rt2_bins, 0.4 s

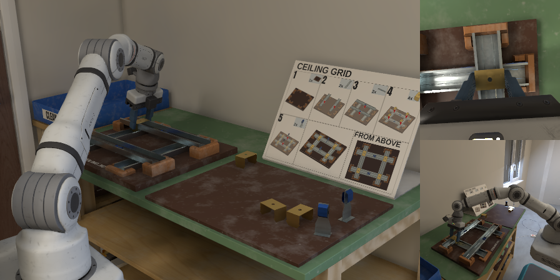R 593 522 905, -3 33 -94, 99 11 0, 51. Camera -336 -1066 1471, 57 75 -33, 79 -61 -3

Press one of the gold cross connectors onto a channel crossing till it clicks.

0 128 128 125 129 128 128 98
